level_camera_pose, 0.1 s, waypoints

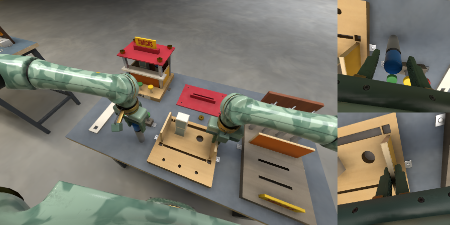R 193 489 224, 1 100 0, 93 -1 -36, 8. L -132 457 271, 0 100 0, -90 0 44, 54. Base. Camera 585, 0 80 60, 100 0 0
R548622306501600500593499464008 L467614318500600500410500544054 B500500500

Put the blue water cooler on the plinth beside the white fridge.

R548623306500600500593500463000 L467614318500600500410500543054
